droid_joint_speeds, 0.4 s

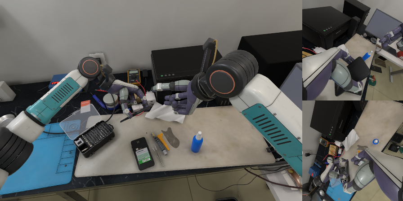R joints 83 79 -49 115 103 -78 138, 505 -270 324, 40 85 -34, 21 -45 -87, 69, tips 15 6 122, 24 89 123, 6 89 123, -8 31 79, -18 32 70. L joints 87 -2 -64 48 107 -80 20, 554 -188 207, -74 -31 -60, -59 73 35, 65, tips 15 -6 122, 24 -85 123, 6 -86 123, -8 -29 64, -17 -31 56. Torso joints 296. Camera 155 -217 687, 68 -3 -74, -11 -99 -5

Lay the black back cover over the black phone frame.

[0.00, 0.07, 0.03, -0.06, 0.08, -0.03, -0.10, 0.26, 0.000, 0.000, 0.000, 0.000, 0.000, 0.000, 0.000, 0.000, 0.000, 0.000, 0.000, 0.000, 0.000, 0.000, 0.000, 0.00, 0.04, -0.08, 0.28, -0.26, 0.13, -0.36, 0.46, 0.000, 0.000, 0.000, 0.000, 0.000, 0.000, 0.000, 0.000, 0.000, 0.000, 0.000, 0.000, 0.000, 0.000, 0.000, 0.000]
